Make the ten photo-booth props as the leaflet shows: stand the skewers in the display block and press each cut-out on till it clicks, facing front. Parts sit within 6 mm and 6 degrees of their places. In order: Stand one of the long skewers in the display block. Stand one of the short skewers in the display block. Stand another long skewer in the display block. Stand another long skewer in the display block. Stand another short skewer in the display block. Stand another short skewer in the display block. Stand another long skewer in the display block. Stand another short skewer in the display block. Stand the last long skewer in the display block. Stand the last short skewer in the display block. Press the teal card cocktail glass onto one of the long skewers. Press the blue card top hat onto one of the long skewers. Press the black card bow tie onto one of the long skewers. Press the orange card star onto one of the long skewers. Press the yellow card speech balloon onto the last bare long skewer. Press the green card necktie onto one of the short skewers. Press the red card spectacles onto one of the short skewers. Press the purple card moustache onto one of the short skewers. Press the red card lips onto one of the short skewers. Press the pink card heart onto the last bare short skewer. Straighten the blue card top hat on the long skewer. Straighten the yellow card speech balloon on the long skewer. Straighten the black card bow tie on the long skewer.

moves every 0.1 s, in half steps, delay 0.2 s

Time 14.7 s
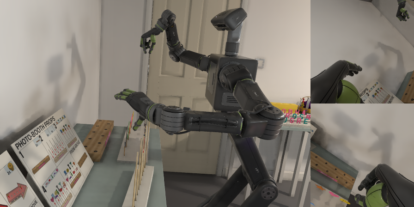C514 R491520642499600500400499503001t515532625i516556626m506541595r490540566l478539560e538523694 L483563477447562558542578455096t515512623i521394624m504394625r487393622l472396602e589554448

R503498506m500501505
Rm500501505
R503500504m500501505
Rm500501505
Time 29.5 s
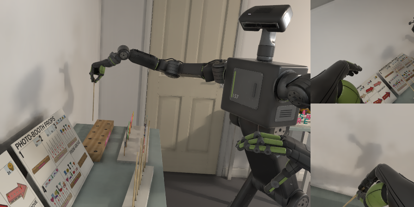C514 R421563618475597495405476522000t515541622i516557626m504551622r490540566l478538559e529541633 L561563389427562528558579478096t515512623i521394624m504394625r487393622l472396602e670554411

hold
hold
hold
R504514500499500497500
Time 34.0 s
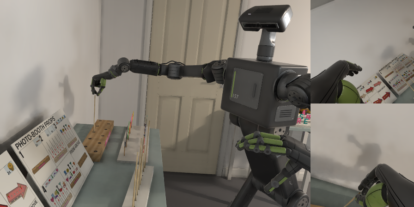C514 R424579615476597495405478522005t514532625i516557626m504548621r490540566l478538559e532544635 L561563389427562528558578478096t515512623i521394624m504394625r487393622l472396602e670554411

R557496415500494500500
R558498413500494500500
R558500413
R555502414498496499500e494502494
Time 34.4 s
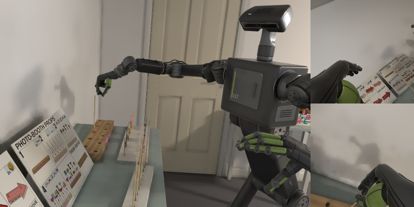C514 R433576601476597494404478518005t514532625i516557626m504548621r490540566l478538559e535543638 L562563389427562528558579478096t515512623i521394624m504394625r487393622l472396602e670554411

R555502414498494499500e492502494
R557502415500494500500
R558504413500494500500
R557504415498494499500
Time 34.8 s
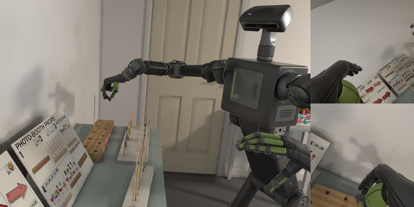C514 R447577579476597493404477515005t514532625i516557626m504548621r490540566l478538559e535543637 L561563389426562528558579478096t515512623i521394624m504394625r487393622l472396602e670554411

R556506417499494497500
R557508415501494498500
R555508414500494500500
R554508416500494500500e466524450
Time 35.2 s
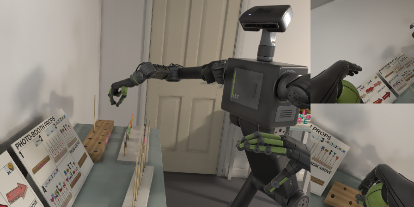C514 R458578562477597492403478511005t514532625i516557626m504548621r490540566l478538559e530548632 L562563389426562528558579478096t515512623i521394624m504394625r487393622l472396602e670554411

R556508417500494500500
R556510417500494500500
R556512417500494500500
R556514417500494500500
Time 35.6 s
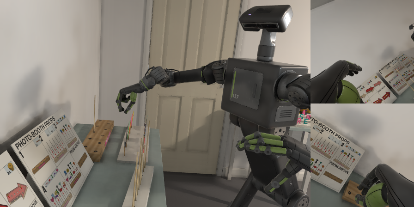C514 R470580543477597491403477507005t514532625i516557626m504548621r490540566l478538559e522554621 L562563389426562528558579478096t515512623i521394624m504394625r487393622l472396602e670554411

R556516417500494500500e474526418
R555518418e477522415
R552522419500496500500
R552526421500494500500
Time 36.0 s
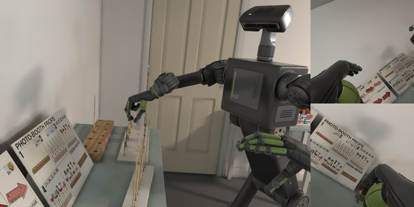C514 R484584522477597490403477502005t514532625i516557626m504548621r490540566l478538559e516561604 L562563388426562528558579478096t515512623i521394624m504394625r487393622l472396602e670554411

R549532431500494500500
R541536445500496500500
R526534464498496499500
R515526481
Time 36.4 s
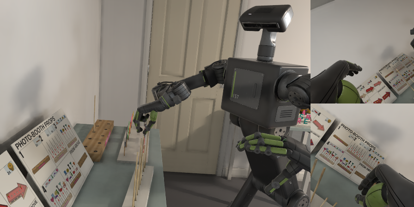C514 R495591505477597490403477499005t514532625i516557626m504548621r490540566l478538559e514567586 L562563388426562528558579478096t515512623i521394624m504394625r487393622l472396602e670554411

R507514495
Re497496496
hold
hold
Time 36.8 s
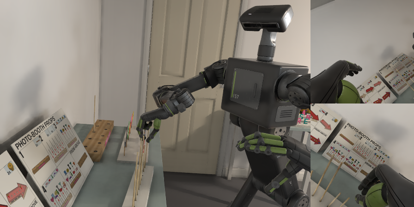C514 R498595501478597489403477498005t514532625i516557626m504548621r490540566l478538559e516571581 L562563388426562528558579478096t515512623i521394624m504394625r487393622l472396602e670554411

hold
hold
R500498504
R499500506
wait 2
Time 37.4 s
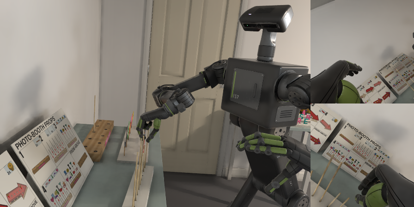C514 R497595501478597489403477498005t514532625i516557626m504548621r490540566l478538559e515570581 L562563388426562528558579478096t515512623i521394624m504394625r487393622l472396602e670554411

hold
R501514498t500499500
R499530493
R499540490502498501500
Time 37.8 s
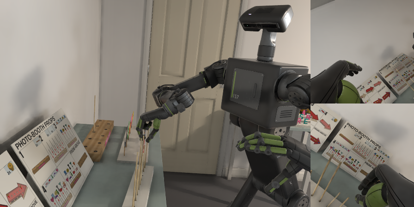C514 R497596501478597489403477498005t514532625i516557626m504548621r490540566l478538559e516571582 L562563388426562528558579478096t515512623i521394624m504394625r487393622l472396602e670554411

R499542493
R501540498
R501532503497500501500
R504528502e505506503
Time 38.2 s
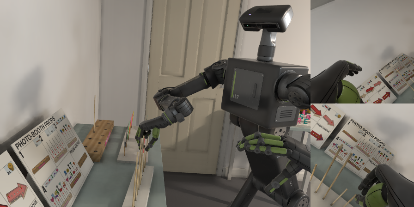C514 R497604499477597490403477497006t514531625i516557626m504548621r490540566l478538559e517574581 L562563388426562528558579478096t515512623i521394624m504394625r487393622l472396602e670554411

R504524500
R504522500
R506520501
R504510500
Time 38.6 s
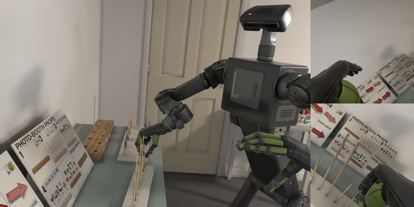C514 R497611499477597489403477497006t514531625i516557626m504548621r490540566l478538559e519576581 L562563389426562528558579478096t515512623i521394624m504394625r487393622l472396602e670554411

hold
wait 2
Rt501507498
hold
Rt501506498
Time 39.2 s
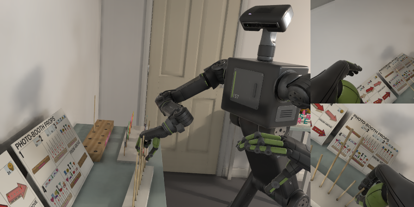C514 R498614498477597489403477497006t514531625i516557626m504548621r490540566l478538559e520578581 L562563388426562528558579478096t515512623i521394624m504394625r487393622l472396602e670554411

Rt501505499
hold
hold
Rt500503499
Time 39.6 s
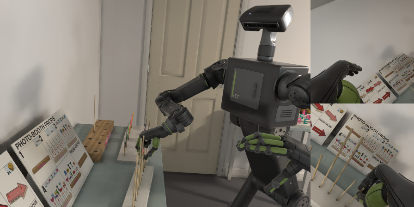C514 R498614498477597489403477497000t515538623i516557626m504548621r490540566l478538559e520578581 L562563388426562528558579478096t515512623i521394624m504394625r487393622l472396602e670554411

Rt500503500
hold
Ri500499500
hold
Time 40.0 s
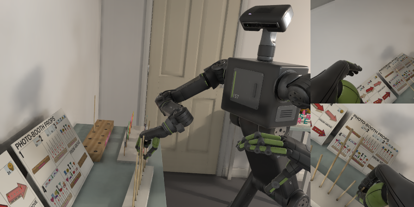C514 R498614498477597489403477497000t516541622i516557626m504548621r490540566l478538559e520578581 L562563388426562528558579478096t515512623i521394624m504394625r487393622l472396602e670554411

hold
R503484504t499501499
R503468506
R500450509
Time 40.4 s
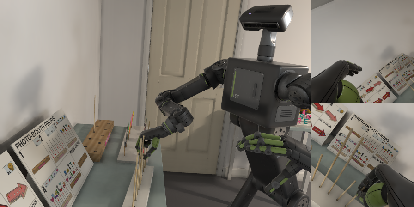C514 R498614498477597489403477497000t516541623i516558626m504548621r490540566l478538559e520578581 L562563388426562528558579478096t515512623i521394624m504394625r487393622l472396602e670554411

R492438514500498500500
R473440529500494500500e480464528
R455450546500494500500e482458554
R440460561500492500500
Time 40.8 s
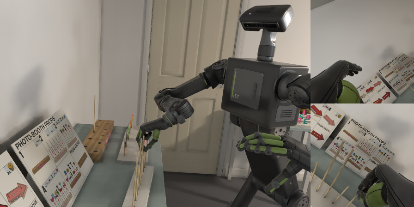C514 R497604500477597489403477496000t515541623i516557626m504548621r490540566l478538559e518574582 L562563388426562528558579478096t515512623i521394624m504394625r487393622l472396602e670554411

R431466570500490500500
R426474574500490500500
R424478575498492499500
R424482575498492499500e517460575
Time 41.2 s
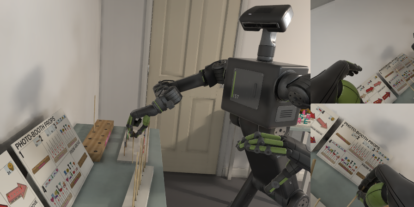C514 R485595512478597488403477490000t515541622i516557626m504548621r490540566l478538559e516566597 L561563389426562528558579478096t515512623i521394624m504394625r487393622l472396602e670554411

R426486574500490500500e519462569
R425486576500490500500e521466559
R424488575500492500500e519468549
R424488575499492502500
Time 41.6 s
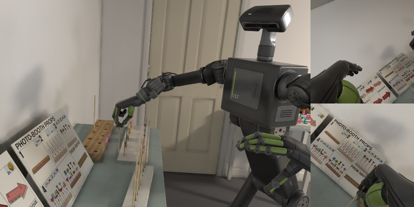C514 R468591527479597486404477483000t515541622i516557626m504548621r490540566l478538559e520557614 L562563389426562528558579478096t515512623i521394624m504394625r487393622l472396602e670554411

R425490576497490501500
R431492570497492501500
R440494561500494500500
R455496546500494500500
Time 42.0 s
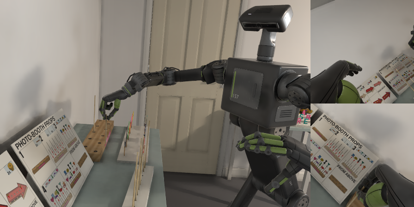C514 R451589543481597484406477476000t515541622i516557626m504548621r490540566l478538559e524551623 L562563389426562528558579478096t515512623i521394624m504394625r487393622l472396602e670554411

R471496532
R487498516
hold
R502498501
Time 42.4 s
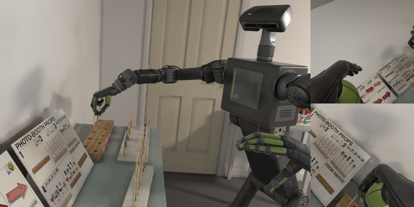C514 R440589553482597483407477473000t515541622i516557626m504548621r490540566l478538559e525549625 L561563389426562528558579478096t515512623i521394624m504394625r487393622l472396602e670554411

hold
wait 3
R503500499
hold
R502498501
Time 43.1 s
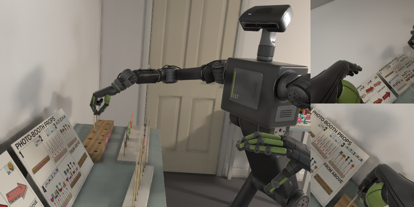C514 R440589554481597483407477473000t515541622i516557626m504548621r490540566l478538559e525549625 L562563389426562528558579478096t515512623i521394624m504394625r487393622l472396602e670554411

hold
hold
R502510505495500502500
R502522505490498501500
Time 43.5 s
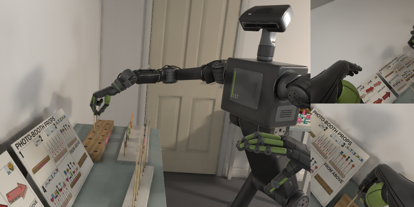C514 R440589553481597483407477473000t515541622i516557626m504548621r490540566l478538559e524550625 L562563389426562528558579478096t515512623i521394624m504394625r487393622l472396602e670554411

R502534505488498501500
R500540504488500501500
R500542504
R501540503
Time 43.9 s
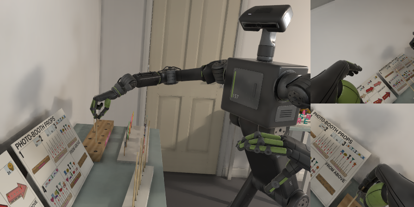C514 R440595554481595477407475474000t515541622i516557626m504548621r490540566l478538559e526551626 L562563389426562528558579478096t515512623i521394624m504394625r487393622l472396602e670554411

R502536501
R502532501
R502530501
R502528501
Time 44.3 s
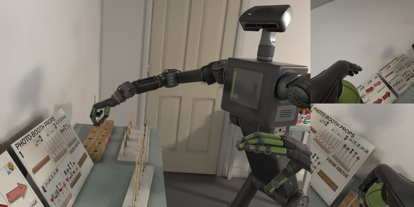C514 R440604554481595475407474474000t515541622i516557626m504548621r490540566l478538559e527555626 L562563389426562528558579478096t515512623i521394624m504394625r487393622l472396602e670554411

R504526502
R503522504
R501512503
hold
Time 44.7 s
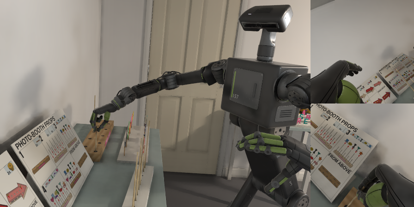C514 R440610554481595475407474474000t515541622i516557626m504548621r490540566l478538559e527557625 L562563389426562528558579478096t515512623i521394624m504394625r487393622l472396602e670554411

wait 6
R500496500t500499499i500499500m500503502
Rt501499499i500499500
R502498501i500499500
Rt500497501i500500499m500502501
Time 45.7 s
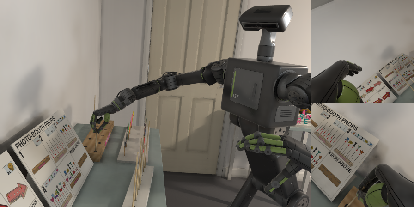C514 R440611554481595475407474474000t515541622i516557626m504548621r490540566l478538559e527558625 L562563389426562528558579478096t515512623i521394624m504394625r487393622l472396602e670554411

Ri500501500
Ri500501500m500500499
Rt499498500m500499499
R501498503t499497501
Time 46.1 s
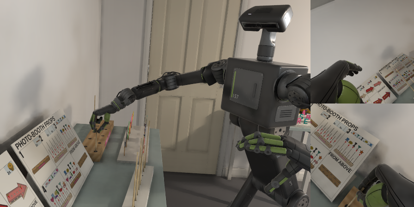C514 R440611554481595475407474474001t515538622i516557626m504552623r490540566l478538559e527558625 L562563389426562528558579478096t515512623i521394624m504394625r487393622l472396602e670554411

Rm500499500
hold
Rt500499501
Rt500499501
R502494501t500498500
R502478501t500499500e496486503
R503460499
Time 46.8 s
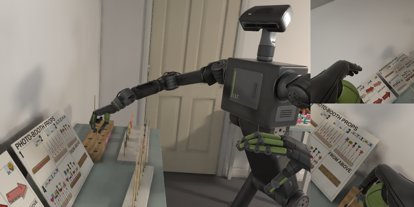C514 R439611554481595475407474474005t514534624i516558626m504551622r490540566l478538559e527558625 L562563389426562528558579478096t515512623i521394624m504394625r487393622l472396602e670554411

R511450488
R523444469
R538448446503500499500
R552456428
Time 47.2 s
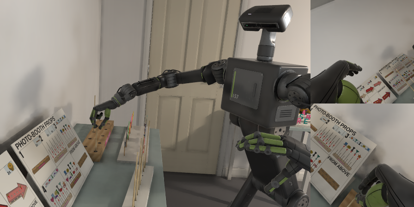C514 R440605554481595475407474475006t514533624i516558626m504551622r490540566l478538559e527555626 L561563389427562528558579478096t515512623i521394624m504394625r487393622l472396602e670554411

R558460418503500499500
R558462418e476504464
R558464418502500501500
R559464416
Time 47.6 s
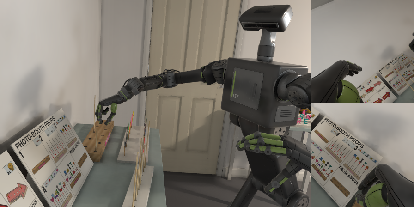C514 R451594538481595477407475474006t514533624i516558626m504551622r490540566l478538559e524555622 L562563389426562528558579478096t515512623i521394624m504394625r487393622l472396602e670554411

R559466416503500499500
R559466416
R561466417503498499500e468500424
R558466418504498500500e469496418
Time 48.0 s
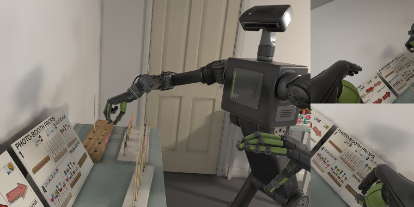C514 R463586520481596478407475474006t514533624i516558626m504551622r490540566l478538559e518557611 L562563389426562528558579478096t515512623i521394624m504394625r487393622l472396602e670554411

R558468418e475496412
R560468419503500499500
R560468419
R558468418503500499500
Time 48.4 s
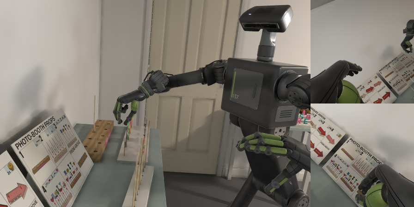C514 R476579501481596480407476473006t514533624i516558626m504551622r490540566l478538559e512557593 L562563388427562528558579478096t515512623i521394624m504394625r487393622l472396602e670554411

R554468425
R549472433502500501500e500480416
R537480452502500501500
R523486469
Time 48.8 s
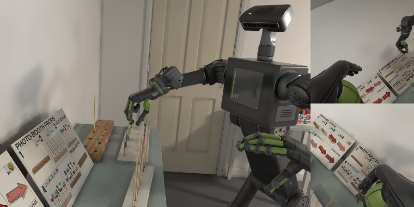C514 R489573483481597482407477473006t514533624i516558626m504551622r490540566l478538559e510556572 L562563388426562528558579478096t515512623i521394624m504394625r487393622l472396602e670554411

R511494488
hold
hold
hold
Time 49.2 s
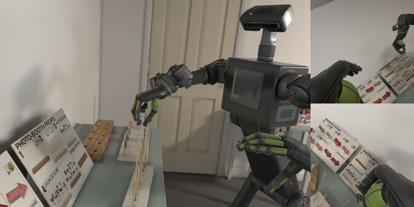C514 R495570475481597483407477472006t514533624i516558626m504551622r490540566l478538559e510553562 L562563388426562528558579478096t515512623i521394624m504394625r487393622l472396602e670554411

hold
R503498504
hold
hold
hold
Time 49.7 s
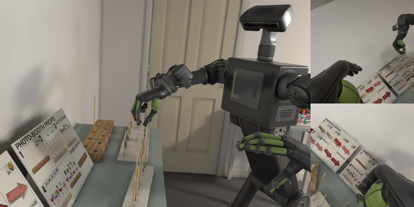C514 R495570475481597483407477472006t514533624i516558626m504551622r490540566l478538559e510553562 L562563388426562528558579478096t515512623i521394624m504394625r487393622l472396602e670554411

R504514502
R506532501
R506542501
R505544503
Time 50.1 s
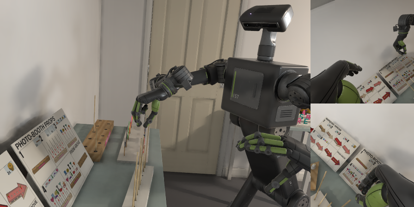C514 R495573475481597483407477472006t514533624i516558626m504551622r490540566l478538559e510554563 L562563388426562528558579478096t515512623i521394624m504394625r487393622l472396602e670554411

R504538502
R503532504
R503528504e502508501
R504526500
